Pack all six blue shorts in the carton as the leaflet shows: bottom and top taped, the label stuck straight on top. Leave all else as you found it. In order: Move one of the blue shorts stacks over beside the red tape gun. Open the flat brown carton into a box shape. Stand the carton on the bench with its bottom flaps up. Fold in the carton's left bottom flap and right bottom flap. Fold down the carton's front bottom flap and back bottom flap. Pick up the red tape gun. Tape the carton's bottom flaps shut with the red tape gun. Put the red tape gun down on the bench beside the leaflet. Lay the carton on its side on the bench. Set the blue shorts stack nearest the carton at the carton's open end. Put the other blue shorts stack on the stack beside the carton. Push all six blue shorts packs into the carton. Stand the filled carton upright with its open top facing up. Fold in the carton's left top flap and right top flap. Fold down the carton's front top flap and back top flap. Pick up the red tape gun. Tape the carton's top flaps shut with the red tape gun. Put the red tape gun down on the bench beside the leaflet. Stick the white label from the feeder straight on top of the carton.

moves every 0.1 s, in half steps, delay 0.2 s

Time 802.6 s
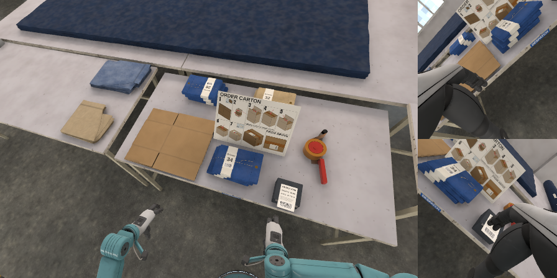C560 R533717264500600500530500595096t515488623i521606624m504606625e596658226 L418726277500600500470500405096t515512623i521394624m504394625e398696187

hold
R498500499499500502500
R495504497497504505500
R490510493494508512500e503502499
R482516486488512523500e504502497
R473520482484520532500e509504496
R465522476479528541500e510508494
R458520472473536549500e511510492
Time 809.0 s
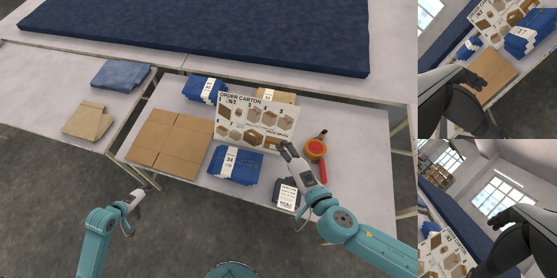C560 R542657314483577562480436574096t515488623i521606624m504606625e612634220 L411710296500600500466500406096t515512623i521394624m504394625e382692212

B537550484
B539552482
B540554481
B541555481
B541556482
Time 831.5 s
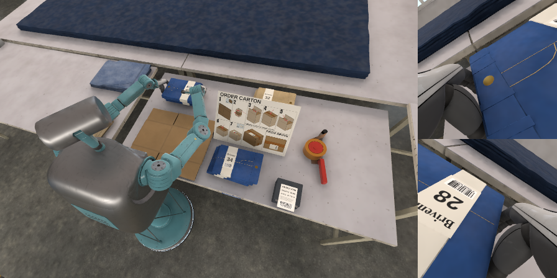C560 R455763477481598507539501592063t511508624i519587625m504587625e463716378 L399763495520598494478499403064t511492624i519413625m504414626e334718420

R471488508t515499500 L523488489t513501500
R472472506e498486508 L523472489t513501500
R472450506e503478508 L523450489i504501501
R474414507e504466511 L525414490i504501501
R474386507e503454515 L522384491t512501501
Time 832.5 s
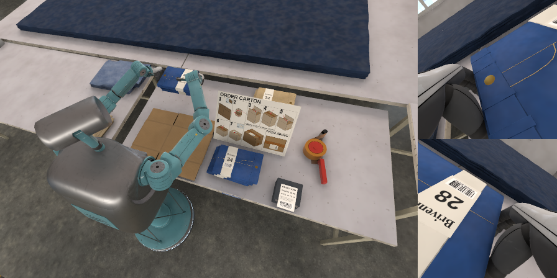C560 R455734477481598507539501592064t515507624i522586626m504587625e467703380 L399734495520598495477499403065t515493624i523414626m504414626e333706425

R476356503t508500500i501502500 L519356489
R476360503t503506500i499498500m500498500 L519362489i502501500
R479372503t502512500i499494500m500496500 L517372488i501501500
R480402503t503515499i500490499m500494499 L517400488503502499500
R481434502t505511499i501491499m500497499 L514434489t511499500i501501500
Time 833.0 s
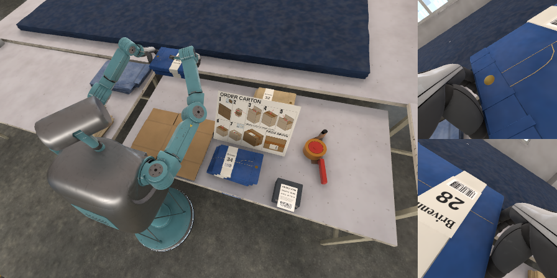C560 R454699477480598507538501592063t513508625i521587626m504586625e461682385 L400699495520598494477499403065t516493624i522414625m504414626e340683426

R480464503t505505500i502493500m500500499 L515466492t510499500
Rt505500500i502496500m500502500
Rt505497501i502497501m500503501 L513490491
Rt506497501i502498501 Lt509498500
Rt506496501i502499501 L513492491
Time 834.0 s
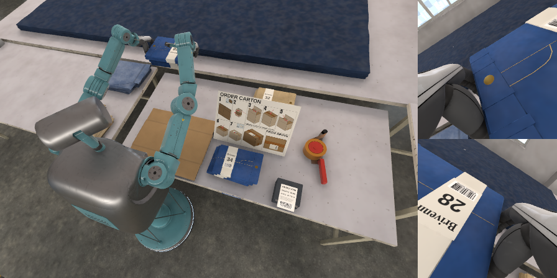C560 R455685477481598507539501592058t509512624i519586626m504585625e455669385 L400685494520598495477499403065t516494624i521414625m504414626e345670421

Ri502500500 B493481503
Lt508497500 B492478503
B491475503
B490472503
R484494501 Lt508498500 B489468504
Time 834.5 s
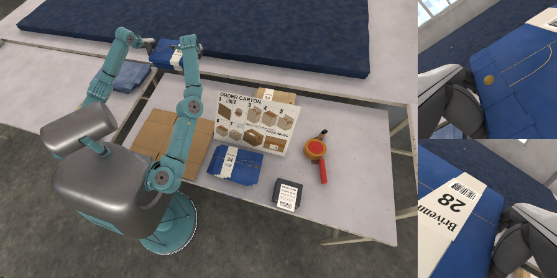C560 R461685472481598507538501592059t509511624i519586626m504586625e462669380 L407685489520598495478499403064t516493624i521414625m504414626e352670415

B488465504
B486462505
B485460505
Li502500501 B485457505
B484454506
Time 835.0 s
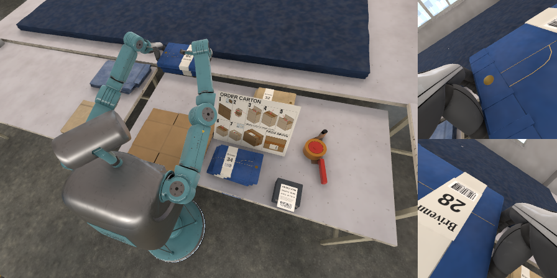C560 R474685461480598507537501593059t509511624i519586626m504586625e476669369 L420685477520598495479499402064t516493624i521414625m504414626e366670403

Lt507498500 B483452506
B482449506
B481447507
Li502502500 B480445507
B480443507
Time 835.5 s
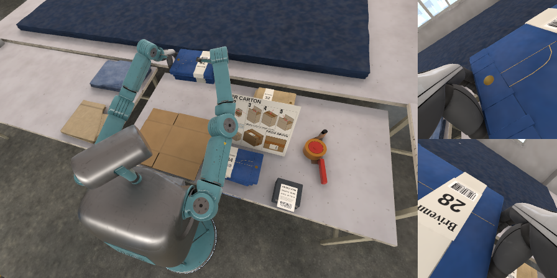C560 R493685446480598506535501594059t509511624i518586626m504586625e497669354 L438685461520598496481499402064t515492624i521413626m504414626e386670386

B479441507
Lt508499501i503502500 B479439508
Li503502500 B478437508
Li503502499 B477436508
Li502501499 B477435508
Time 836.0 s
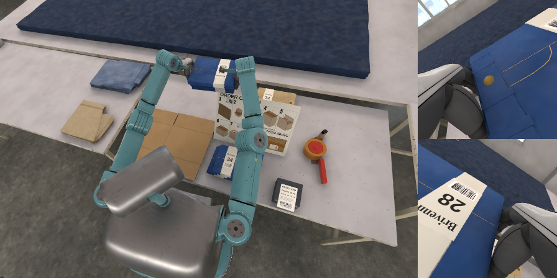C560 R516685429480598506532501595059t509511624i518586626m504586625e523669337 L461685442520598496484499401064t515493624i521414626m504414626e411670365

Lt503498500i500501500m500501500 B477434508
Lt501493499i500504500m500502499 B476433508
Lt501492499m500503499 B476432509
Lt502493500 B476431509
Lt503497500m500500501 B476430509
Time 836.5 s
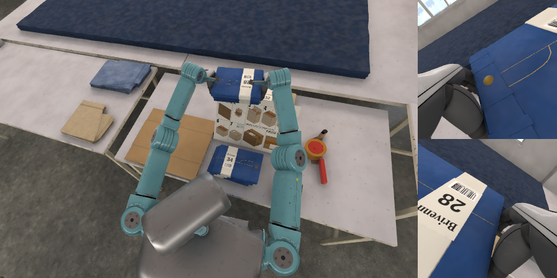C560 R546685408480598505528501596059t510511624i519586626m504586625e560669315 L491685419520598497488499401061t513491624i520414625m504415625e447670338

Lt503499500i502502500m500499500 B476430509
Lt503501500 B475430508
Li502501501m500499500 B475431508
Lt504501500 B476431509
Lt504502500m500499500 B476431509
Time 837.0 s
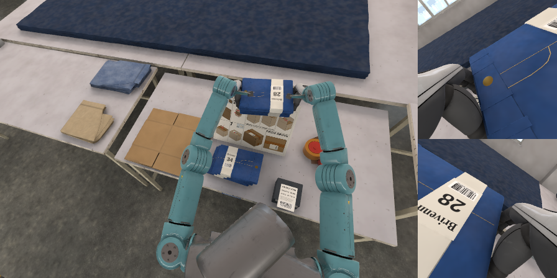C560 R576685389480598505525501597060t510511624i519585626m504586625e593669296 L521685398521598498492499400059t512489624i519414625m504416625e479670316

Lt504502501i502501500 B476432509
B476432508
B476433508
B477434508
B478436508
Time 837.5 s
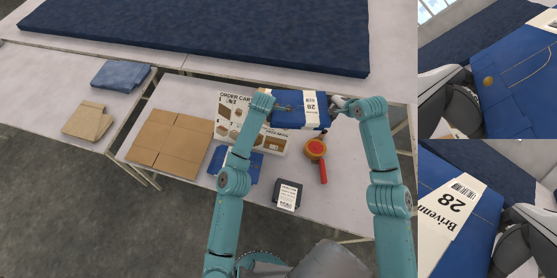C560 R603685373480598504522501598060t510511624i519585626m504586625e619669282 L547685380521598498495499400061t511491624i519414625m504415625e505670299

B478437508
B478439508
B479440508
B480442507
B480444507
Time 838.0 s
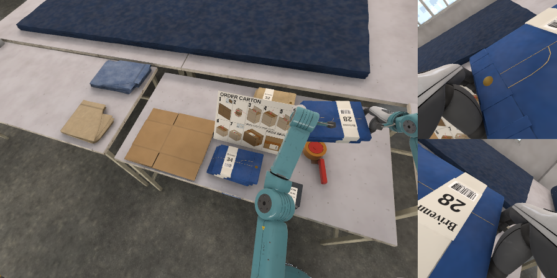C560 R634685356479598503519501598060t510511624i519585626m504586625e656669264 L578685361521598499498499400061t511491624i519414625m504414625e542670277

B481447507
B482449506
B482451506
B483453506
B484456506
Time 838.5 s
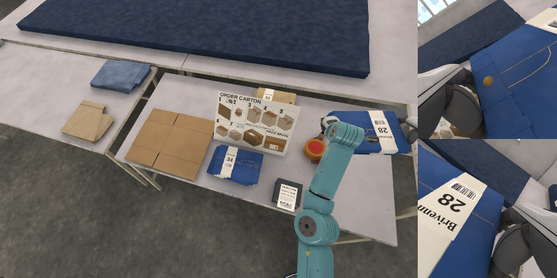C560 R658685343479598503516501599060t510511624i519585626m504586625e683669253 L602685347521598500501499400061t511491624i519414625m504414625e568670262

B486459505
B487462504
B487464504
B488467504
B490471504
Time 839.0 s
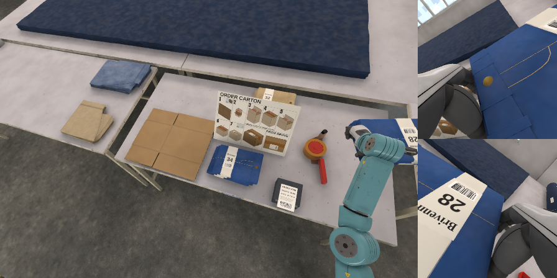C560 R676685335479598502514501599060t510511624i519585626m504586625e699669246 L620685338521598500503499400061t511491624i518414625m504414625e584670253

B491474504
B492477503
B493481502
B494484502
B495487502
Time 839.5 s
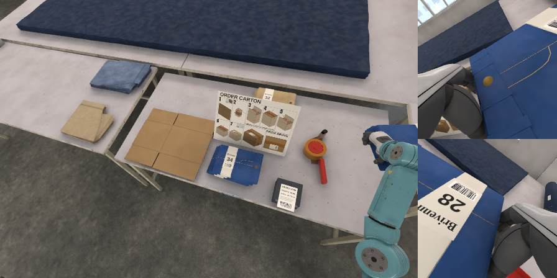C560 R689685329479598502513501599060t510511624i519585626m504586625e714669240 L632685331521598500504499400061t511491624i518414625m504414625e598670246

B496490501
B498494500
hold
hold
hold
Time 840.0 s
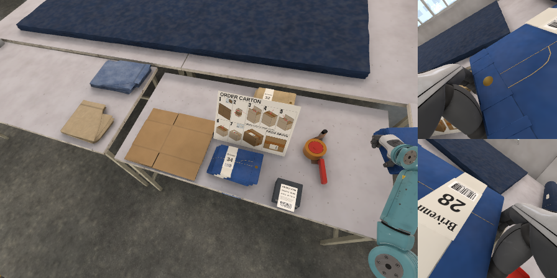C560 R695685326479598502512501599060t510511624i519585626m504586625e720669237 L638685328521598500505499400061t511491624i518414625m504414625e604670243

hold
hold
hold
R479508492 L508506488
R476526486502496501500 L504524479503500499500
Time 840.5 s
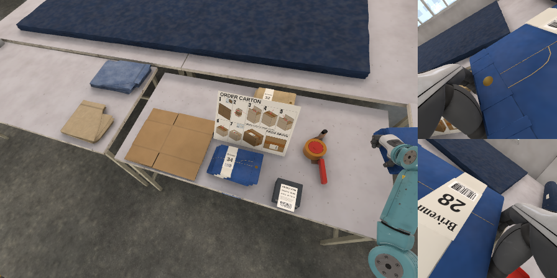C560 R694685326479598502512501599060t510511624i519585626m504586625e719669237 L638685328521598500505499400061t511491624i518414625m504414625e604670243

R469554477500492500500 L496554469500498500500
R464574470500490500500 L490574457500496500500
R457592465500490500500 L484592447502494501500
R455602461500488500500 L481602441502492501500
R454608459500486500500 L480608438500492500500
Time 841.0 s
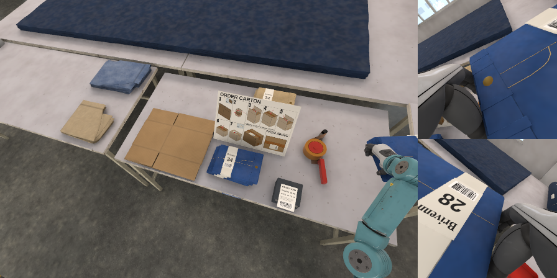C560 R691696322479598501509500600060t510511624i518585626m504586625e727683239 L635696323521598501508499400061t511490624i518414625m504414625e593687245

R454608459500488500500 L480610438500492500500
R452608458500488500500e516574481 L480610438500492500500e444586456
R452608458500488500500e512568477 L479608440500492500500
R453610456500488500500e506566476 L481608441500492500500
R452608458499488502500 L481608441502492501500
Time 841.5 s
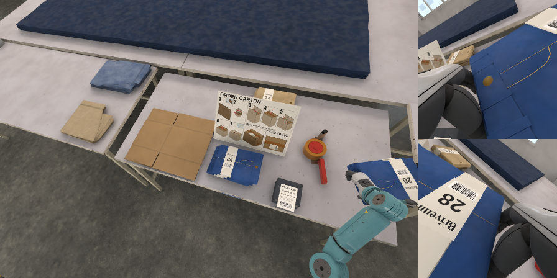C560 R682728312480598500499500600060t510511624i518585626m504586625e736710233 L626729306520598503518500402061t511490624i518414625m504414625e573719234

R454606459499488502500 L482606442502492501500
R455598461502488501500 L483598444500492500500
R462574469502490501500 L490576457500494500500
R469548477 L497548471
R478522486500496500500 L503522486
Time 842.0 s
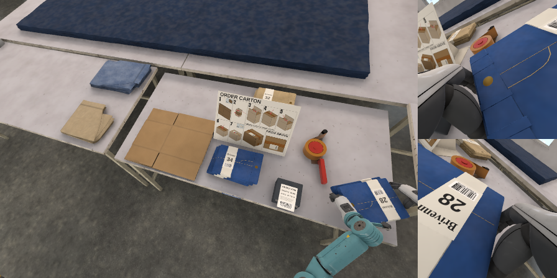C560 R674755303480598498491500600060t510511624i518585626m504586625e736723227 L619755293520598505526499403061t511490624i518414625m504414625e564733220

R482504491
hold
hold
R486500497 L511500501
R486508497 L511506501
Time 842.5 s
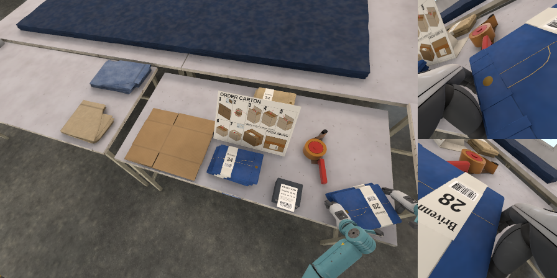C560 R672762300480598497488500599060t510511624i518585626m504586625e736726225 L617762289520598505528499404061t511490624i518414625m504414625e562736215

R487518495 L511516501
R487522495 L511522501
R487520495 L509522500
R490516497 L505516498
R498508499 L499508497
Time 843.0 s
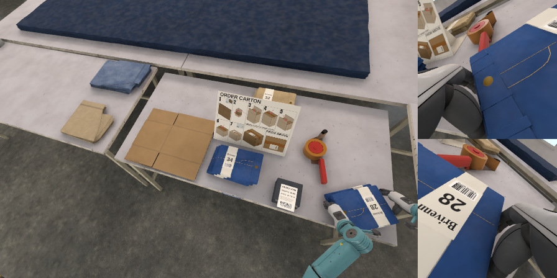C560 R672768300480598497488501599060t510511624i518585626m504586625e735729224 L617768289520598505528499404061t511491624i518414625m504414625e562738214

R506504501 L491504495
R517502502 L481502493500500500500
R528496503 L471496490i501500500
R532484503500500500500e528488498 L467484490e468484488
R532470503 L467470490t500502500i500499500m500499500
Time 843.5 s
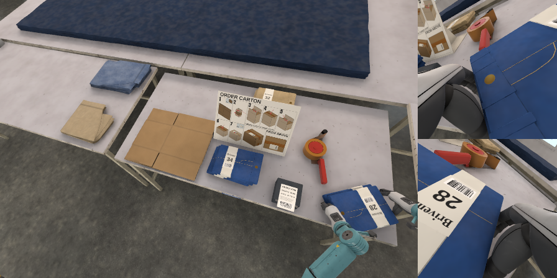C560 R676768301479598497488500599061t515509624i521586626m504586625e737729223 L613768288520598505527500404062t515491625i521415625m504414625e559738211

R529452504t500498500 L472452493
R521438506 L479438498
R512444506 L486444502
R506462505 L490462502
R503480504 L495480502
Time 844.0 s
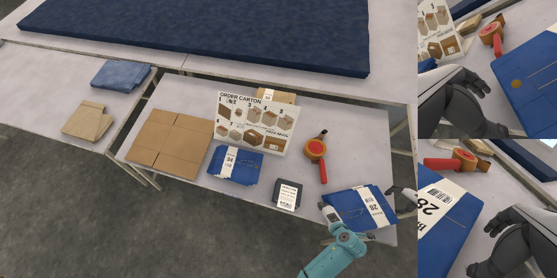C560 R682757302479598498487500599063t515508624i521586626m504586625e742724224 L607757286520598506527500404064t515493625i521414625m504414625e553733211

hold
hold
hold
R501484494 L500482500t500506500i500493500m500494500
R499466484 L500464500t500512499i500488500m500488500
R498446456 L502446501t500516499i500484499m500484500
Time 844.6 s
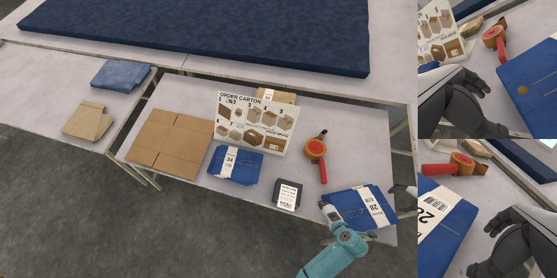C560 R682754302479598497488500599063t515507624i521586626m504586625e743722225 L606754286520598505527500404065t515493625i521414625m504414625e552731213

R495438426 L500438500t500514498i500487499m500486500
R496444402e542494483 L501442498m500491500
R496458397e539496480 L501458498
R497476418 L500476500
R497490445 L499490502
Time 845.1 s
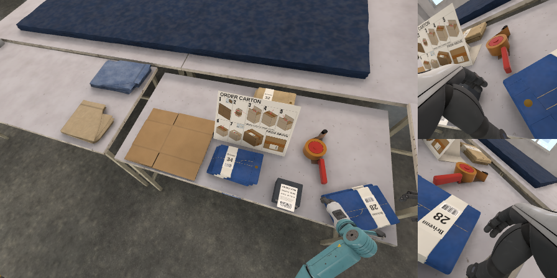C560 R682741288479598498488499599063t515507624i521586626m504586625e750720223 L606741286520598506527500404096t515511623i521395624m504395625e553727217

R498498472 L501498503
R500500491
hold
hold
hold
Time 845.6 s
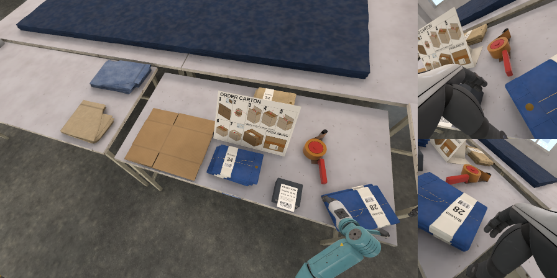C560 R681737275479598497488500599063t515507624i521586626m504586625e754721220 L606738287520598505527500404096t515512623i521394624m504394625e554725218

B501501500
B502505500
B504509500
B507514500
B510519500
B512523499
B513527499
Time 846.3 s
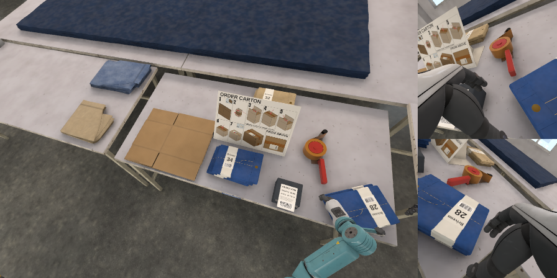C560 R678737277479598497488500599063t515507624i521586626m504586625e750721222 L603737289520598506527500404096t515512623i521394624m504394625e550725220

B515531500
L498500499 B518534500
B520538499
B521542499
B522546500
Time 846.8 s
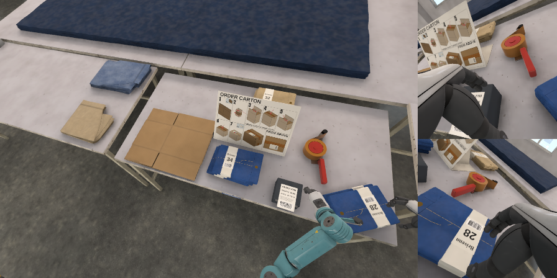C560 R660737287479598497488500599063t515507624i521586626m504586625e730721233 L585738299520598505527500404096t515512623i521394624m504394625e530725232

B524549500
B526551499
B528553499
B529556499
B529559499
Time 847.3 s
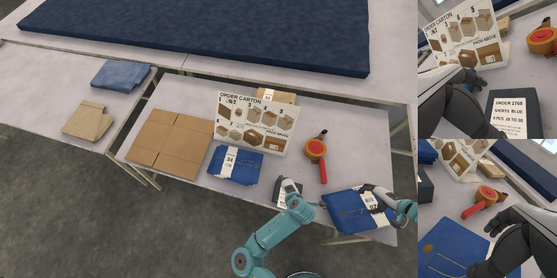C560 R637737300479598497488500599063t515507624i521586626m504586625e709721245 L562738312520598505527500404096t515512623i521394624m504394625e509725244

B530560499
B531561499
B532563499
B532564499
B532564500
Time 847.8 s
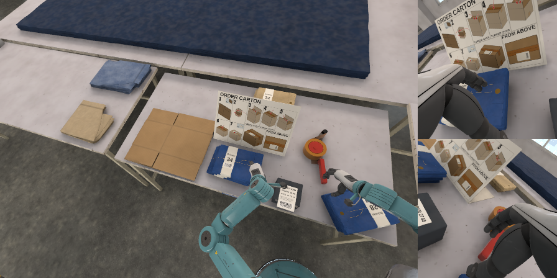C560 R602737320479598498488500599063t515507624i521586626m504586625e670721267 L527738333520598505527500404096t515512623i521394624m504394625e470725267

B532565500
B533565499
B533564499
B532563499
B531562499
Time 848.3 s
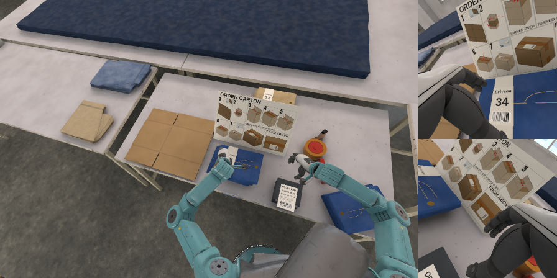C560 R567737340479598498489500599063t515507624i521586626m504586625e635721287 L492738353520598505526500404096t515512623i521394624m504394625e435725288

B530561499
B530559499
B529557499
B528555499
B527553499
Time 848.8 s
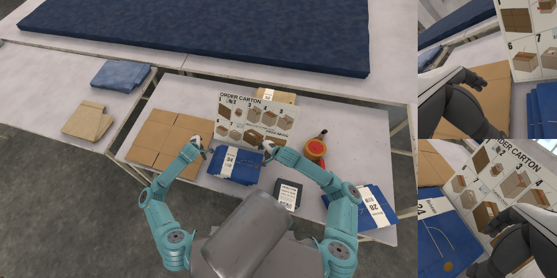C560 R534737360479598498489500599063t515507624i521586626m504586625e603721306 L459738373520598505526500403096t515512623i521394624m504394625e403725307

B525550500
B523547500
B522544499
B521540499
B519536500
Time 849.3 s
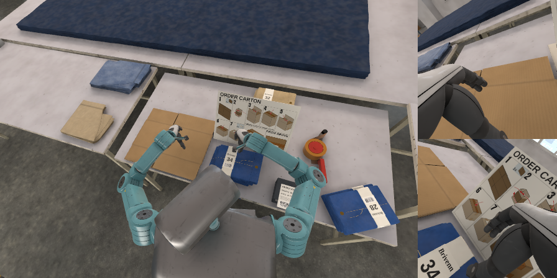C560 R509737374479598498489500599063t515507624i521586626m504586625e581721318 L434738387520598505526500403096t515512623i521394624m504394625e381725320

B516532500
B514529499
B512525499
B510520500
B508516500
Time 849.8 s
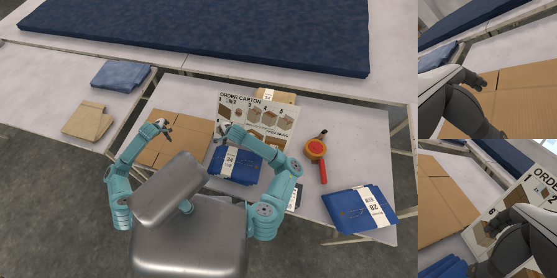C560 R491737385479598498489500599063t515507624i521586626m504586625e562721329 L416738399520598505525500403096t515512623i521394624m504394625e362725331

B506512500
B504507500
hold
hold
hold
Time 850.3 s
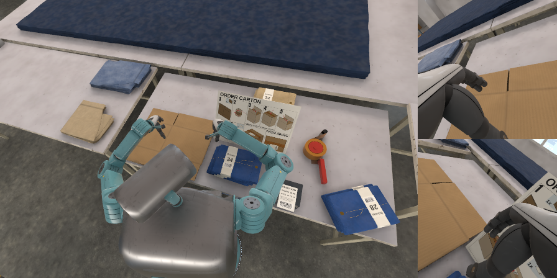C560 R483737390480598498489500599063t515507624i521586626m504586625e554721334 L408738403520598505525500403096t515512623i521394624m504394625e354725336

hold
hold
L499504497502506501500
L496510494504516502500
L490518488507530504500
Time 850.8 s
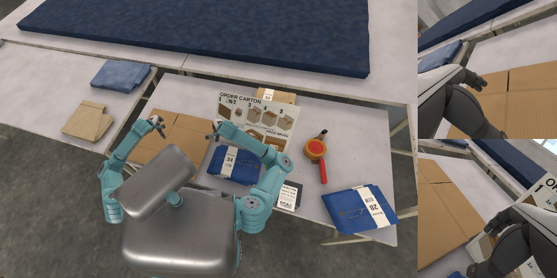C560 R483737390479598498489500599063t515507624i521586626m504586625e554721334 L408738403520598505525500403096t515512623i521394624m504394625e354725336

L486526484511540505500
L485530481512548506500
L484532478514552507500
L484534478514554507500
L483534480514554507500
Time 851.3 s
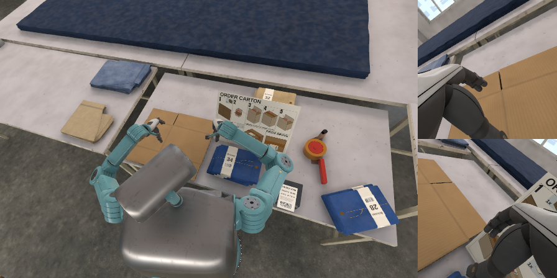C560 R483737390479598498489500599063t515507624i521586626m504586625e554721334 L405743400518598507496507400096t515512623i521394624m504394625e345725327

L483534480512554506500
L484534478512554506500
L484532478512552506500
L484528483512546506500
L488520487509534505500
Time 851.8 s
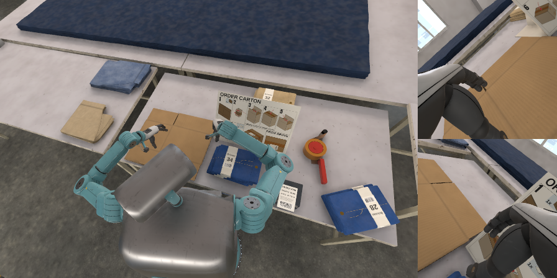C560 R483737390479598498489500599063t515507624i521586626m504586625e554721334 L401752394516598511448517416096t515512623i521394624m504394625e334720315

L493514492505522503500
L497508496504512502500
hold
hold
hold
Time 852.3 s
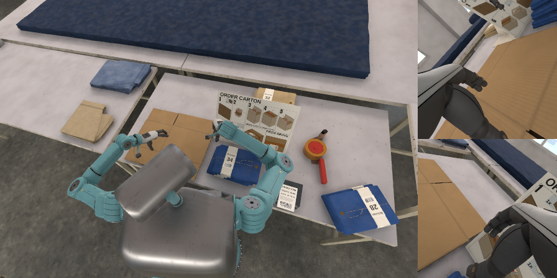C560 R483737390479598498490500599063t515507624i521586626m504586625e554721334 L398757392516598514427521435096t515512623i521394624m504394625e332717312

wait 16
Lt501500500i500499500
Lt519488503i501492497m500496500
Lt549459496i502484492m500486497
Lt559429478i505469479m500472491
Lt535412458i505470477m500463482
Lt493420455i504479482
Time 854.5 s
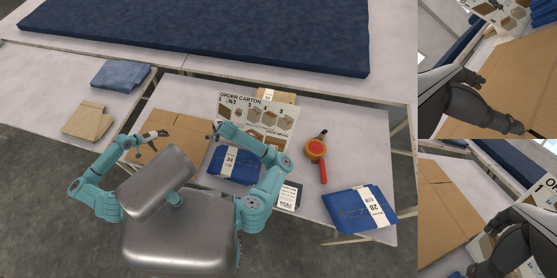C560 R483737390479598498490500599063t515507624i521586626m504586625e554721334 L398757392516598514427521435090t550489624i522384620m504384624e332717312

Li501493492m500484488
Lt482479488i500497496m500492492
Lt491493497i500497496
L500502500i500498497
L500514500
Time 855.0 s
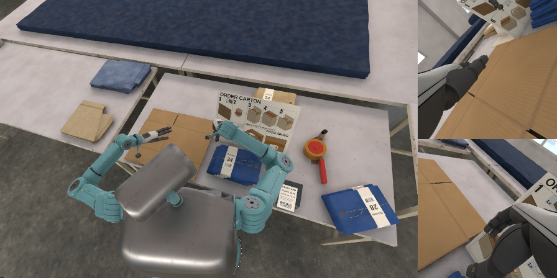C560 R483737390479598498490500599063t515507624i521586626m504586625e554721334 L398757392516598514427521435030t558398575i526357598m504348603e332717312

L501534498t501500500
L500560500t499500500
L500580500
L500582500
L498574499
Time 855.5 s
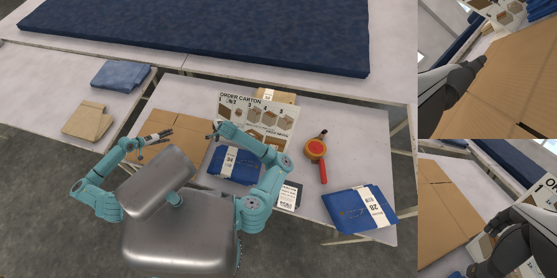C560 R483737390479598498490500599063t515507624i521586626m504586625e554721334 L399766392516598514427521435030t557397575i526357597m504347602e333720311

L497556501500500500500
L495540502t502500499
L487528503t501500499i500501501
L479520505i500501502m499503504
L476502508i499501502m498504505
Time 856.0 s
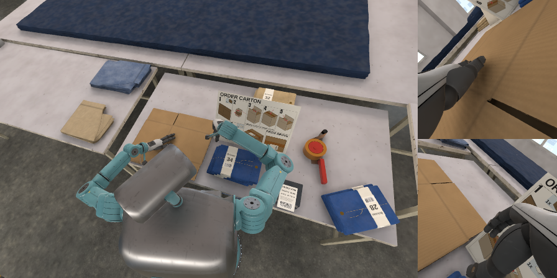C560 R483737390479598498489500599063t515507624i521586626m504586625e554721334 L398780392517597516427523436033t556396574i527354594m505343597e336727310

L474480507
L482452504i498504506m497506507
L495426502i499504504m498505507
L500410500i500502502m500502503
L500412500m501500500
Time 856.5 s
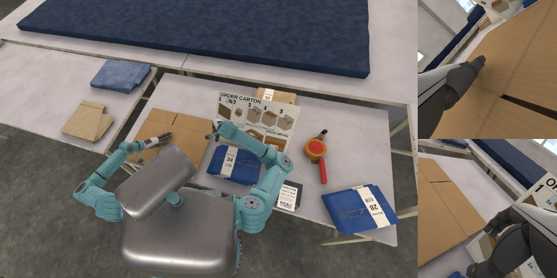C560 R483737390479598498489500599063t515507624i521586626m504586625e554721334 L393774393516598514427522436030t556396574i527356596m504347601e334724310

L499434502
L500460500
L500480500
hold
hold
